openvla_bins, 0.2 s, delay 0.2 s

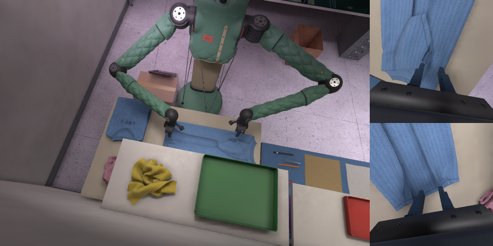R -103 75 1418, -9 59 80, -29 76 -59, 35. L 379 72 1437, -8 58 81, 12 -80 59, 35. Camera 1434, 4 -38 -93

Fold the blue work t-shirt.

128 118 133 133 139 143 80 101 140 121 133 138 143 81
